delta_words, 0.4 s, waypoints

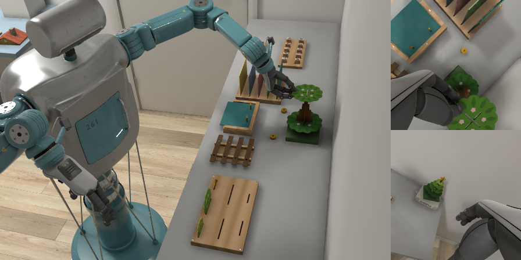R -295 742 613, 0 100 0, 81 0 -59, 96, tips 15 -12 123, 21 106 124, 4 106 125. L 276 933 1251, 91 36 -23, 33 -93 -16, 0, tips 18 -52 120, 21 -63 127, 5 -62 126. Base. Camera 1133, -6 66 75, 100 8 0

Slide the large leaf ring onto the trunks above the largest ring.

R down 1 away 1 tipaway 0 L down 6t501492496i500507498m500504498 B500501500
